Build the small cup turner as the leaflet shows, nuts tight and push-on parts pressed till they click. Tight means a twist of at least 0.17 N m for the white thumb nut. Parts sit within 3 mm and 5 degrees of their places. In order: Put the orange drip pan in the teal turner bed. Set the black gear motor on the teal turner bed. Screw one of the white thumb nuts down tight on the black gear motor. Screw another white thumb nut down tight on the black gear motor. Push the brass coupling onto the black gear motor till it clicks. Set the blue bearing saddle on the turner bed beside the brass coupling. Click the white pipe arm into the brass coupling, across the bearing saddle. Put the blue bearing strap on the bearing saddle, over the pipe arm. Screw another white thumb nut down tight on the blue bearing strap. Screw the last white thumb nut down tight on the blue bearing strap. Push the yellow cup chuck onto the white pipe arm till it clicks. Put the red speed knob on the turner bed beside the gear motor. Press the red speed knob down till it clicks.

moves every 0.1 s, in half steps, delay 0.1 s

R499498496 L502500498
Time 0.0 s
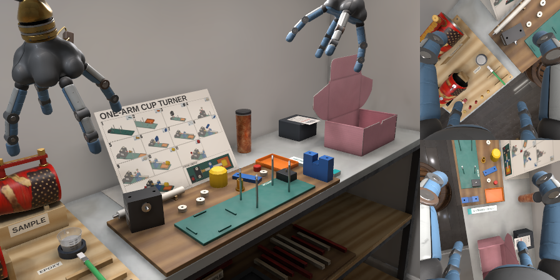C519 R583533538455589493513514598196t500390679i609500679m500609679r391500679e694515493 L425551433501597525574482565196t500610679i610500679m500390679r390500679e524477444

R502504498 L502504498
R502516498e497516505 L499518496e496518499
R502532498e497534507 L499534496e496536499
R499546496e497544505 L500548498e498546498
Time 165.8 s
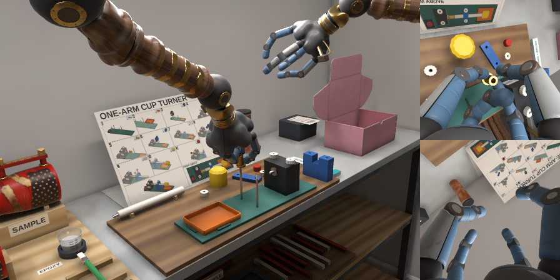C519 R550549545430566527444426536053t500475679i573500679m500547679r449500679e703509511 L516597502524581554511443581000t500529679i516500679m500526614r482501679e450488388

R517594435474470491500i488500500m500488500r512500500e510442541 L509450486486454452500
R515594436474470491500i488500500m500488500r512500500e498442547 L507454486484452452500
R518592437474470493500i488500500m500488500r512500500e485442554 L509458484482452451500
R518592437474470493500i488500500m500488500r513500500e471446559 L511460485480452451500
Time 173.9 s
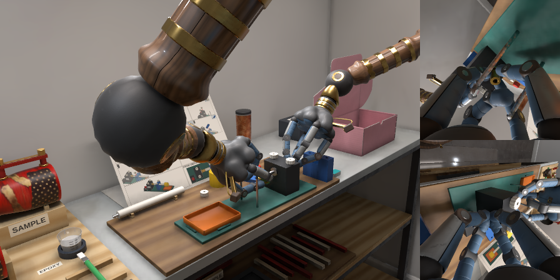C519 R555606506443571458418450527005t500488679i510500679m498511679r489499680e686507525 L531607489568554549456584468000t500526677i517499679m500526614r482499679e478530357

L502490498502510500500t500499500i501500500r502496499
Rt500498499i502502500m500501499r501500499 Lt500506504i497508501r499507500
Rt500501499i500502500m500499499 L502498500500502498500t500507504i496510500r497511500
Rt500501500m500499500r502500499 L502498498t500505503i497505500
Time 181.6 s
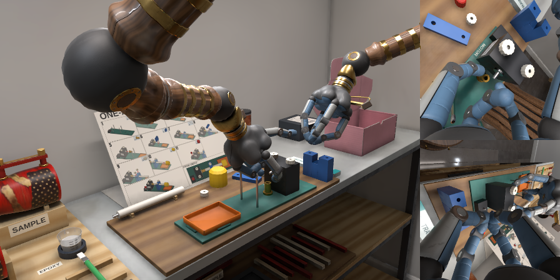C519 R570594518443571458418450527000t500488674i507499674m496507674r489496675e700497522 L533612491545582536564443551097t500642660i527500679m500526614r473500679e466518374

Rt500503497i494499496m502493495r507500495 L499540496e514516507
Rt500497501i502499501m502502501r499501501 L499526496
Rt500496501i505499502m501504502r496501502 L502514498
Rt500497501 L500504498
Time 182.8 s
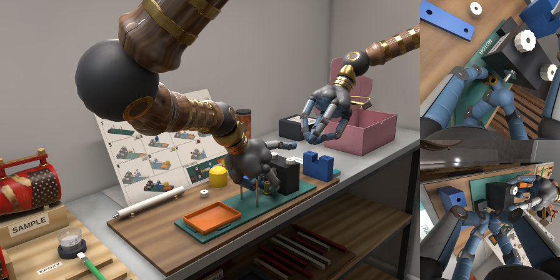C519 R570594518443571458418450527000t500488674i508499674m497507674r490496674e700497523 L533618491545582536565443551097t500642660i518500680m500526614r482500680e468521375

Rt500502498i494501496m501494496r506501496 Li494500498r507499499
Rt500497501i502501502m501502501r498501501 Li491500497r509499497
Rt500496502i504501503m501504502r496500502 Li489500496r510498495
Li486500494r511498493
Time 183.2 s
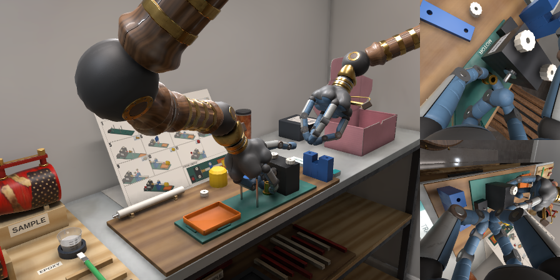C519 R570594518443571458418450527008t500484675i511499676m498511676r486497676e700497523 L533618491545582536565443551097t500642660i517500681m500526614r484500681e468521375

Rt500506498i493500495m501492495r508500496 Li485500492r509498494
Rt500522486i470500476m501470477r530501478 Li484500491r508498494
Rt500533475i456500457m501456458r544501459
Rt500527479i463500465m501463465r537501466
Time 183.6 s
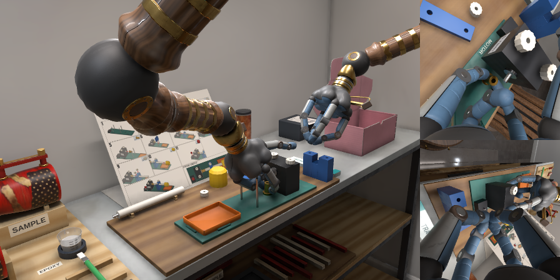C519 R570594518443571458418450527000t500488674i508499674m497507673r490497674e700497523 L533618491545582536565443551097t500642660i515500680m500526614r482499680e468521375

Rt500520485i470500475m501470475r530502475
Rt500515489i478499482m500477482r523502482 L499496496
Rt500509493i485499489m501485489r515502489 L499492494
Rt500504497i492499495m501493495r508502495 L494484493
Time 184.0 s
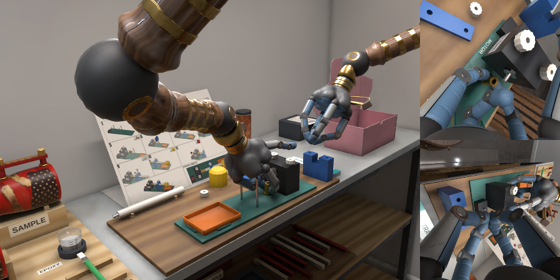C519 R570594518443571458418450527000t500488674i508499674m497508673r489497674e700497523 L533618491545582536565443551097t500642660i514500679m500526614r481498680e468520375

Rt500498501i500499501m502501501r500502501 L489474488
Rt500495502i504498503m502504503r496501503 L485466487
L487460486e481478490
Ri502499501r498501501 L492450489e478474492
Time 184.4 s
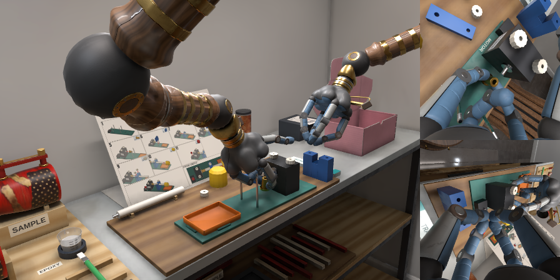C519 R570594518443571458418450527009t500483676i511498676m498511676r486497676e700497523 L530612489544582536565443551097t500642660i514500679m500526614r481498680e466518372

Rt500514493i482500488m501482488r518501489 L494438493e478474494
Rt500528482i462501469m501462469r538501470 L499438496e481476498
Rt500532476i457501459m500457459r543501460 L502448498e486480501
Rt500525482i464501468m500465469r534501470 L502466498e491488504
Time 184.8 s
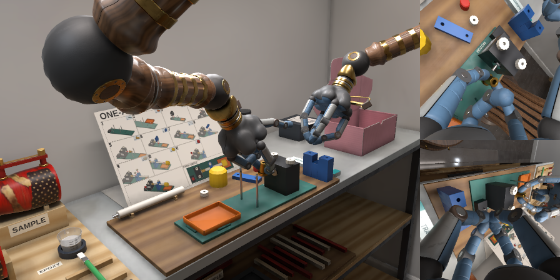C519 R570594518443571458418450527000t500488674i508498674m499508674r491498674e700497522 L530600488544582536565443551097t500642660i514500679m500526614r481498680e462513370

Rt500519487i471501477m499472477r527500478
Rt500513491i478502484m499479484r520500485 L500496498
Rt500507494i486501490m499487490r512499491
Rt500501498i494501496m498495496r504499497
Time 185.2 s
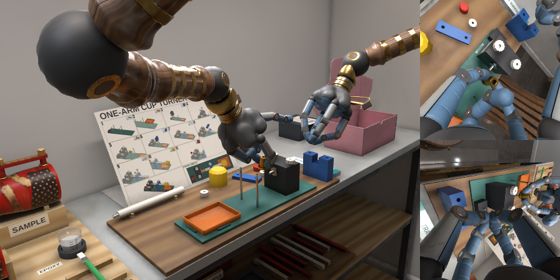C519 R570594518443571458418450527002t500487674i509498675m499509674r490498674e700497522 L529597488545582536565443551097t500642660i514500679m500526614r481498680e460511370

Rt500496501i503500502m498503502r496499502 Lt500483512i502500500r507504498
Rt500496502i504500503r496499503 Lt500465519r511506497
Ri503500502m499502502 Lt500459520i502500499r514507496
Rt500505498i493500496m499494496r506500496 Lt500455514i498500497r515505494
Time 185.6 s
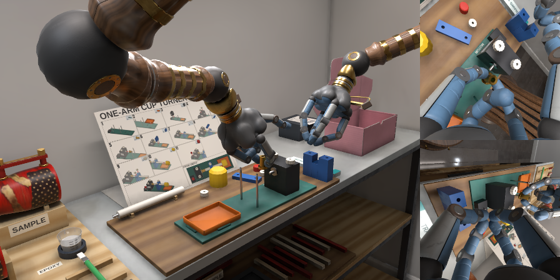C519 R570594518443571458418450527010t500483676i512498677m497512676r485496677e700497522 L529597488545582536565443551064t500609679i520500681m500526614r486503680e460511370

Rt500521487i471501478m500472479r529501479 Lt500454507i492501495r513500493
Rt500533476i456501459m500457460r543501460 Lt500454501i485501493r508495494
Rt500528479i462500464m501462465r538501465 Lt500455495i483501493r501489497
Rt500521484i469500473m501469474r531501474 Lt500466493i484502494r497487498
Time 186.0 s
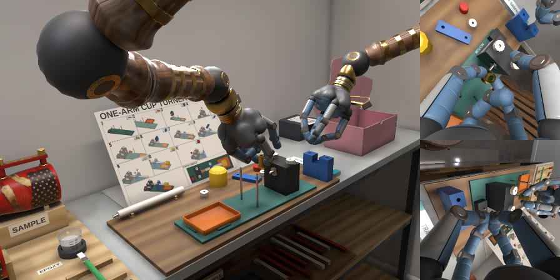C519 R570594518443571458418450527000t500488674i507500674m496507673r490496674e700497522 L529597488545582536565443551004t500550684i519500680m500526614r485500679e460511370

Rt500516488i476501481m502476481r524502481 Li485502495r498489498
Rt500510493i484501488m503484488r516502488 Li485501494r503497496
Rt500504496i492501494m503492494r508502494
Rt500499500i500501500m502499500r500502500
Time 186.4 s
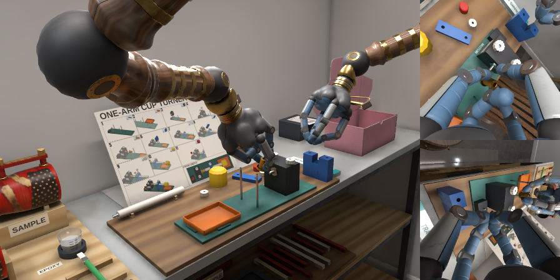C519 R570594518443571458418450527002t500487674i508500674m497509674r489497674e700497522 L529597488545582536565443551000t500530679i510502678m500526614r478489679e460511370

Rt500495502i505500503m502504503r495501503
Rr496501503
Rt500498501r498501502
Rt500515492i479500486m501479486r521501487
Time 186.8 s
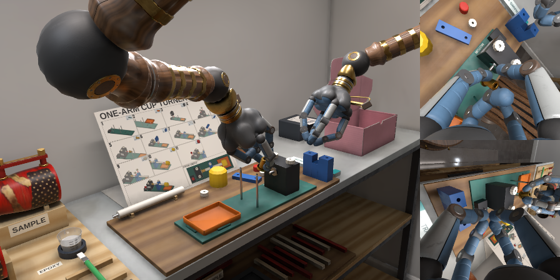C519 R570594518443571458418450527011t500483676i512500677m498513676r484498677e700497522 L529597488545582536565443551000t500530679i509503678m500526614r478489679e460511370

Rt500529481i460500466m501460467r540501467
Rt500534474i454500454m501454454r545501455
Rt500526480i462500464m500461464r538501465
Rt500522483i467499470m500466470r533500471
Rt500515488i475499478m500475479r525500479 L502496498504508501500
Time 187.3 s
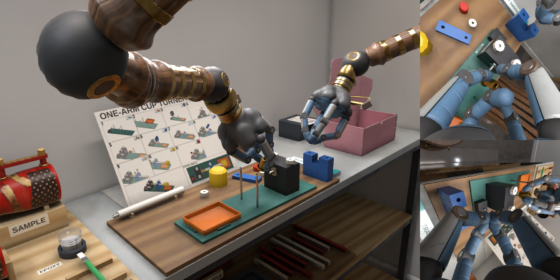C519 R570594518443571458418450527000t500489673i508500674m498508674r490497674e700497522 L529597488545582536565443551000t500530679i509503678m500526614r478489679e460511370

Rt500498498i498499495m499498495r503499495 L502494498511516506500
Rt500483503i520499504m499520504r483499504 L500490498520530510500
Rt500481505i524499506m499524506r479499506 L499486496530544514500e481470508
Rt500486505i519500506m500519506r484500506 L497486496535550519500e477464509
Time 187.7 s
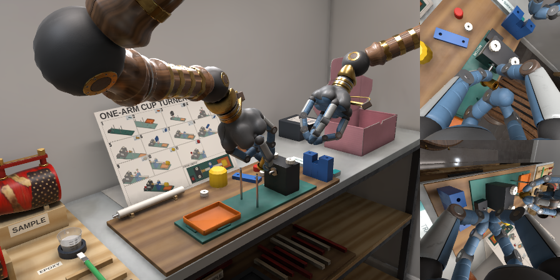C519 R570594518443571458418450527019t500478675i517499675m497517674r482496675e700497522 L530596488546580537575442532000t500530679i509503678m500526614r478489679e458507370

Rt500496502i507500502m501507502r493501502 L499486496539554521500e479466508
R492502491t500501501m502500501r500502501 L499486496539556521500e481470506
R483508485t500503500i498501500r502502500 L497484496541554522500e481468506
R468518474m501498500 L499486494541554522500
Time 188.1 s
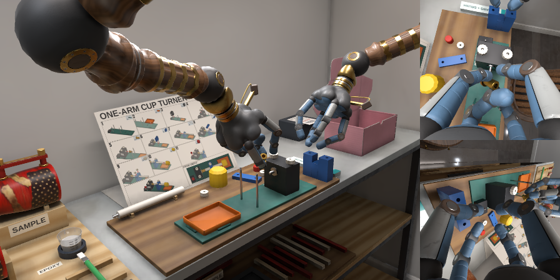C519 R569594517443571457418450527039t500471678i530498679m498529679r471498679e699498523 L530593488550577540587453483000t500530679i509503678m500526614r478489679e453500371

R456524466t500502500i498501500m501498500r502501499 L499488494541552522500
R459522468i498500500m501498500e460518512 L499490494541552522500
R470514475t500501501i498500500r502501500 L499490496544552524500
R485506487t500501500m500498500 L499490496544552526500
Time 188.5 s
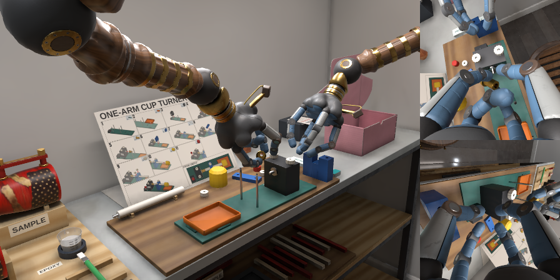C519 R562599512443570457418450527035t500473678i527499679m499527679r473499679e693501524 L529591488553573543579476443000t500530679i509503678m500526614r477489679e451497371

R497502495500502500500t500501500 L501490494544550526500e498498492
R502498498t500501500m500499500 L501490496546548525500e502504489
L501494496546548527500
Rt500501500i499501500m501499500r501501500 L501494496546548527500
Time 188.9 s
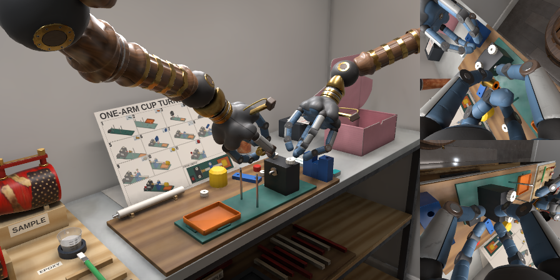C519 R560600510443570458418450528032t500474679i526499679m499526679r474499679e691502525 L529589487557568547548518414000t500530679i509503678m500526614r477490679e451497368

L499494496546546527500
L501496494546546527500
L501496494547546529500e519532474
L501498496549544531500
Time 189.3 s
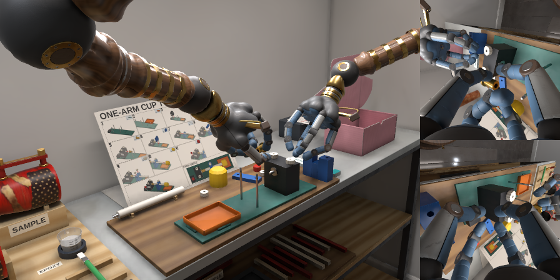C519 R560600510443571458418450528031t500475679i525500679m500525679r475500679e691502525 L529588487560563549510555417000t500530679i509503678m500526614r477490679e455503361

L499500496549542531500
L501502496549542529500e528540476
L501508494547540529500
L501522494539530522500
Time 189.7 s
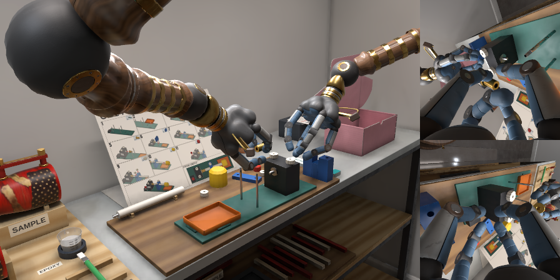C519 R560600510443571458418450528031t500475679i525500679m500525679r475500679e691502525 L529588486563558551472579445000t500530679i509503678m500526614r477490679e460511355

L501538496528522517500
L499552496517512511500e533538501
L499558496e530532508
L500558498e529532510
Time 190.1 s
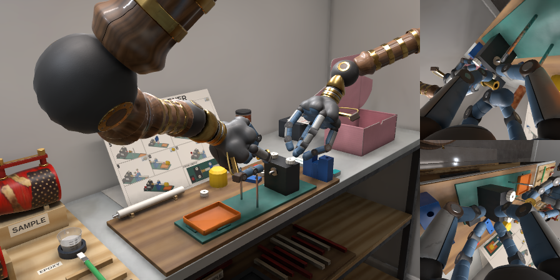C519 R560600510443571458418450528031t500475679i525500679m500525679r475500679e691502525 L529596486565555553458583465000t500530679i509503678m500526614r477490679e466518353

L502554498500500500500e527530511
L500540498
L500526498
L500512498
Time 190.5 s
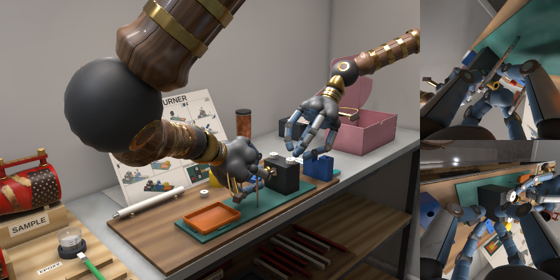C519 R560600510443571458418450528031t500475679i525500679m500525679r475500679e691502525 L529608486565555553457584465000t500530679i509503678m500526614r477490679e473525355

hold
L499498496
hold
hold
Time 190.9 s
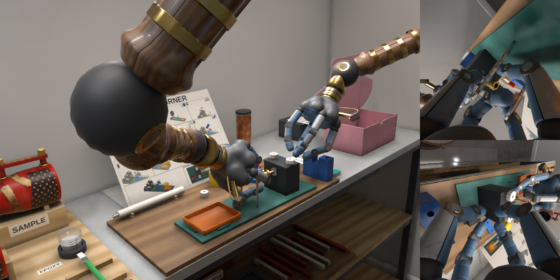C519 R560600510443571458418450528031t500475679i525500679m500525679r475500679e691502525 L529609486565555553457583465000t500530679i509503678m500526614r477490679e473526355

L502492498
L502482498
L498458498
L493436497500500502500e467464497
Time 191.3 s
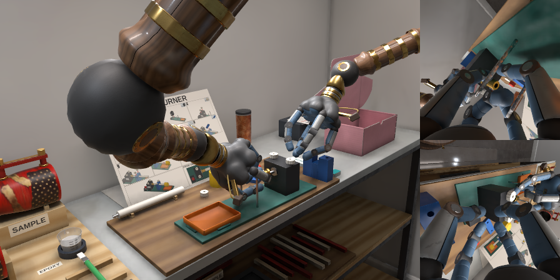C519 R560600510443571458418450528031t500475679i525500679m500525679r475500679e691502525 L529606486564555553457583465000t500530679i509503678m500526614r477490679e471523354

L483422495504502509500e453448491
L474416493510504516500e449438488
L461426490515506532500
L452442487521508545500
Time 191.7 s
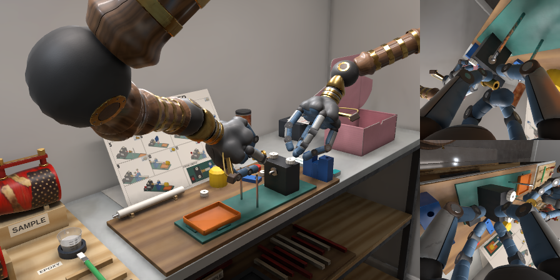C519 R560600510443571458418450528031t500475679i525500679m500525679r475500679e691502525 L524590485559559554448580469000t500530679i509503678m500526614r477490679e459509351

L449460488523512552500
L447474489520514555500e492480471
L443484489518516559500e518516459
L434494487515516564500e519518463
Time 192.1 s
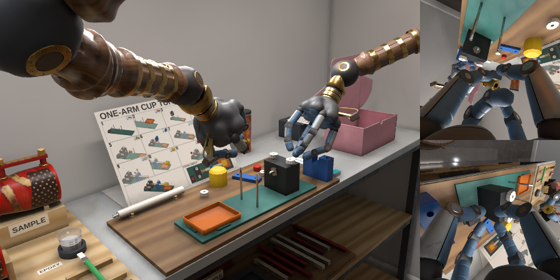C519 R560600510443571458418450528031t500475679i525500679m500525679r475500679e691502525 L512583483539570560418556487000t500530679i509503678m500526614r477490679e456502344

L426504487512518569500e508506478
L424516487508520570500e504504491
L426528487502520569500
L428538486498520570500
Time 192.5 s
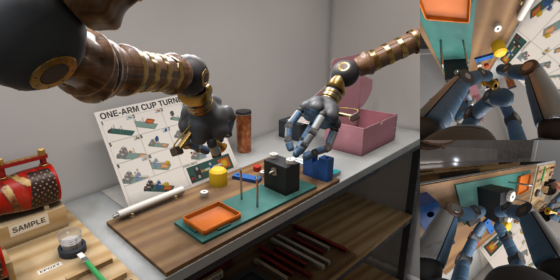C519 R560600510443571458418450528031t500475679i525500679m500525679r475500679e691502525 L495584481510577563401510504000t500530679i509503678m500526614r477490679e457503341

L432546488494522571500
L438556488489520568500
L447568491488518560500
L453582491487514548500e519538535
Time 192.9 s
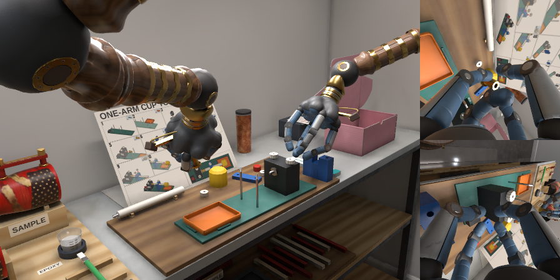C519 R560600510443571458418450528031t500475679i525500679m500525679r475500679e691502525 L479595479481578560410462520000t500530679i509503678m500526614r477490679e458505346

L463590491490508533500e526544527
L478590492495504517500
L489574494
L497550495
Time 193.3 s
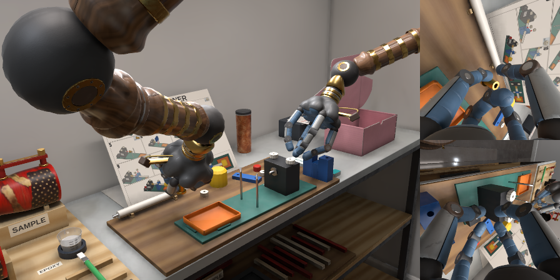C519 R560600510443571458418450528031t500475679i525500679m500525679r475500679e691502525 L472613478469575558421446528000t500530679i509503678m500526614r477490679e463513350

L501526496
L499510496
hold
hold
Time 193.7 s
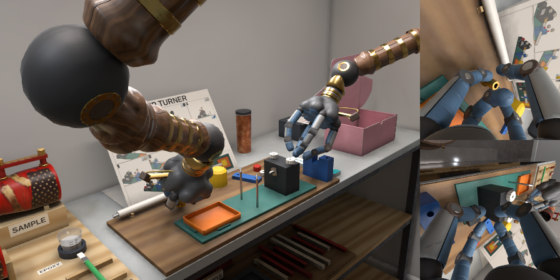C519 R560600510443571458418450528031t500475679i525500679m500525679r475500679e691502525 L471618478469576558421446528000t500530679i509503678m500526614r477490679e464515350

L502498498
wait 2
L500504498
L499510496500498498500
L501512496
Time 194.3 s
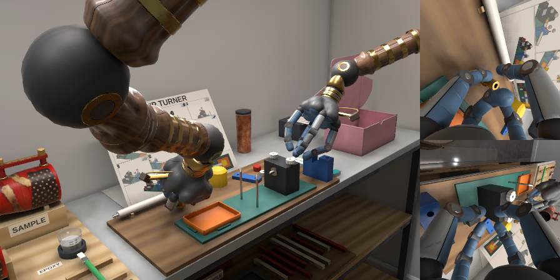C519 R560600510443571458418450528031t500475679i525500679m500525679r475500679e691502525 L471620477469576557420446528000t500530679i509503678m500526614r477490679e465516351

L502508498
L502504500
L502502500
hold
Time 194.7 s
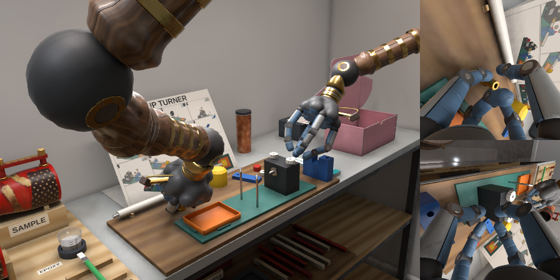C519 R560600510443571458418450528031t500475679i525500679m500525679r475500679e691502525 L471621478469576557420447527000t500530679i509503677m500526614r477490679e465516351

hold
Li510500501r497500500
Lr494500500
Li510500501r493500500
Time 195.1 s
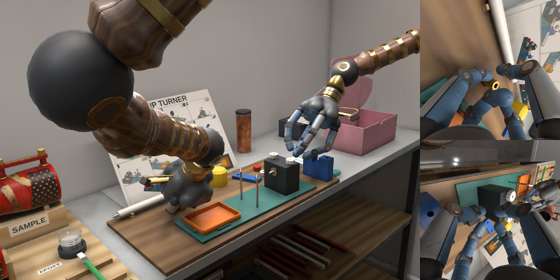C519 R560600510443571458418450528031t500475679i525500679m500525679r475500679e691502525 L472621478469576557420447527000t500530679i514503677m500526614r475490679e465516351

Li510499500r496502500
Li510498500r500506500
Li508498501r501507500
Lr501506500
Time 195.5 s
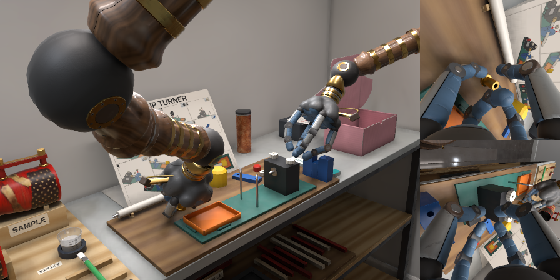C519 R560600510443571458418450528031t500475679i525500679m500525679r475500679e691502525 L472621478469576557420447527000t500530679i524502677m500526614r472495679e465516351

Li505497502r501504500
Li507496503
Li510495504
Li512494505
Li514493505
L499502496498500500500i515493506
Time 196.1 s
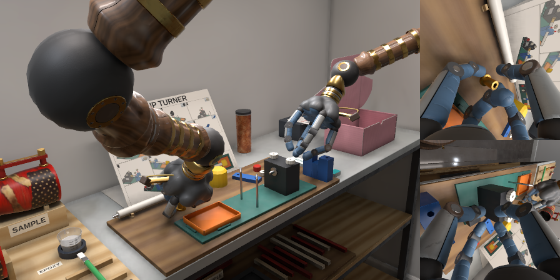C519 R560600510443571458418450528031t500475679i525500679m500525679r475500679e691502525 L472621478469576557420447527000t500530679i526501678m500526614r473499679e465516351

L502500498489502506500i516492506
L506498499479504515500i517493506
L511500504466506523500i517494505
L511500506461506527500i515496503e489490606
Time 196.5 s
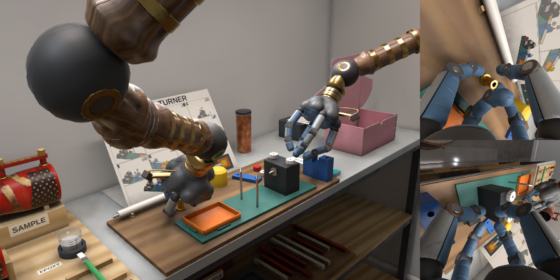C519 R560600510443571458418450528031t500475679i525500679m500525679r475500679e691502525 L472620478464579550425444535000t500530679i530499680m500526614r473499679e462513362

L509502504468504521500i510498502
L507504503480502512500i500502499
L504502499491502506500i492504497
L504500497496500501500
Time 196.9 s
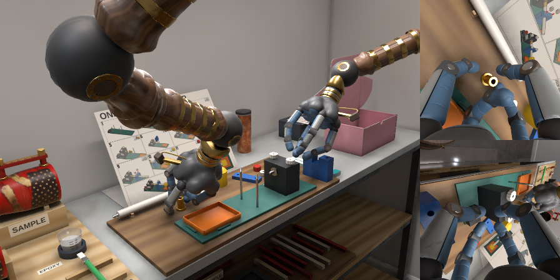C519 R560600511443571458418450528031t500475679i525500679m500525679r475500679e691502525 L473621479455582535434443549000t500530679i537498682m500526614r473499679e462513374

L501498496i495502498
L500498498500500500500r500501500
Li490500500r510501500
Li490499500
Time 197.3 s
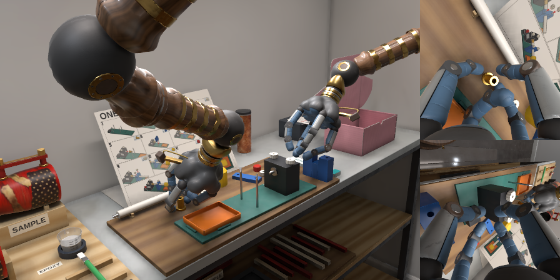C519 R560600510443571458418450528031t500475679i525500679m500525679r475500679e691502525 L473621478454582534434443549000t500530679i531501679m500526614r473499679e462513374

Li489499500
Li493500499
Lr502500499
hold
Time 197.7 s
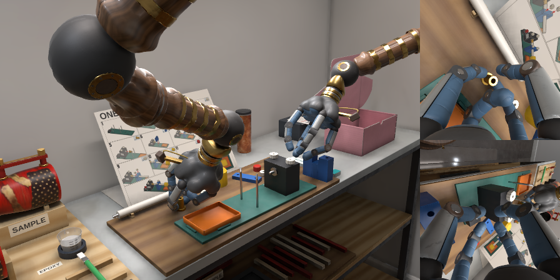C519 R560600510443571458418450528031t500475679i525500679m500525679r475500679e691502525 L473621479454582534434443549000t500530679i519500679m500526614r482500680e462513374

Li497500499r502500498
Li496500499r503500498
Li495500499
Li495500499r503501499
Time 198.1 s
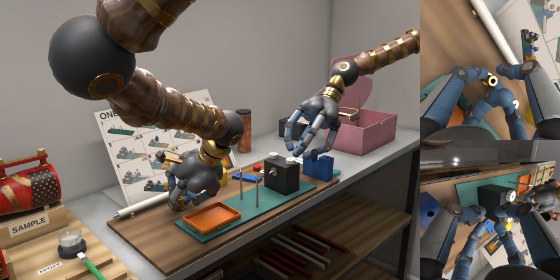C519 R560600510443571458418450528031t500475679i525500679m500525679r475500679e691502525 L473621479454582534434443549000t500530679i518500679m500526614r483500679e462513374

Li494499498
Li495499497
Lr505501498
Li497499496r506501498
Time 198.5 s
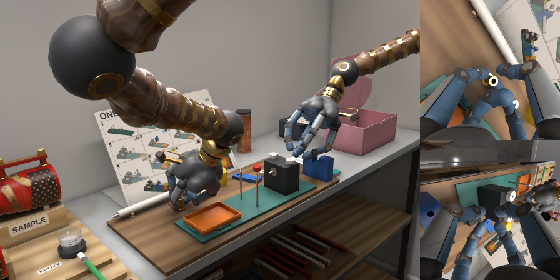C519 R560600510443571458418450528031t500475679i525500679m500525679r475500679e691502525 L473621479454582534434443549000t500530679i516500679m500526614r482500679e462513374

L502496498
L502492498
L500486498
L500482498
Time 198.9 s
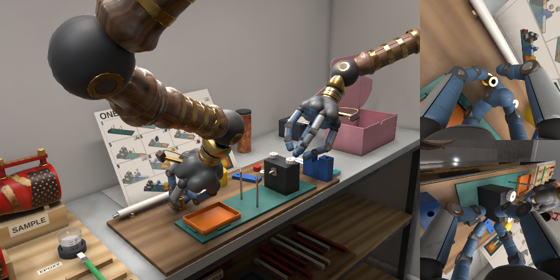C519 R560600510443571458418450528031t500475679i525500679m500525679r475500679e691502525 L474620479454582534434443549000t500530679i517499678m500526614r483501680e461512374

hold
L500494498
hold
hold
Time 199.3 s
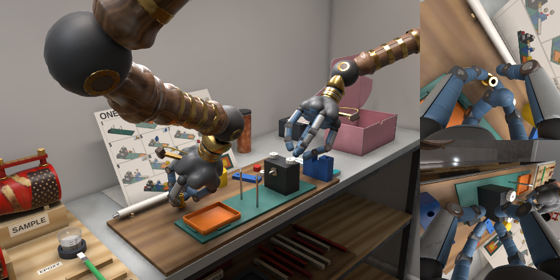C519 R560600510443571458418450528031t500475679i525500679m500525679r475500679e691502525 L473618479455582534434443549000t500530679i517499678m500526614r483501680e461511374

L502488498502498498500
L502474498505496493500
L506452499510492481500
L514436499517484466500
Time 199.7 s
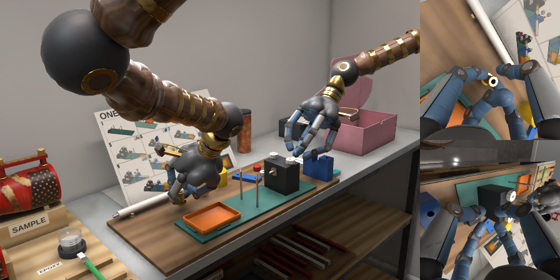C519 R560600511443571458418450528031t500475679i525500679m500525679r475500679e691502525 L474614479457583535431445546000t500530679i518499678m500526614r483501680e459509370

L529424500523478452500
L544418503523474444500
L561420508522472438500
L574426511518472437500e519518445
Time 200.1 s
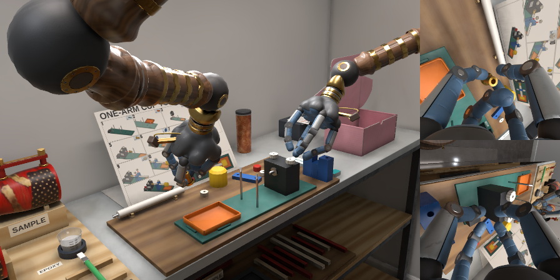C519 R560600510443571458418450528031t500475679i525500679m500525679r475500679e691502525 L482598480482588543408469525000t500530679i518499678m500526614r483501679e458508354

L582436514513472436500e526528460
L591446514509472435500
L593458513505472434500
L593470513500474433500
